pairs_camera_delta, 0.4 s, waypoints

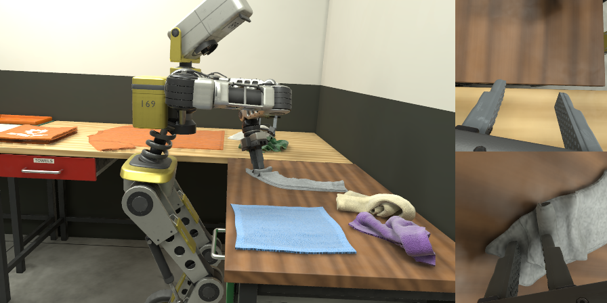R 116 57 1386, 18 97 -14, 51 -21 -84, 24. L 165 -85 1586, -12 96 -25, -98 -8 17, 55. Base. Camera 1184, 5 -97 -22

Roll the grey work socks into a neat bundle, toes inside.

R: position x=+4 y=+3 z=-5 rotation rx=-0.1 ry=+0.1 rz=+0.0 grip=-10 | L: position x=+0 y=+0 z=+0 | base forward=+0 left=+0 turn_left=+0.0
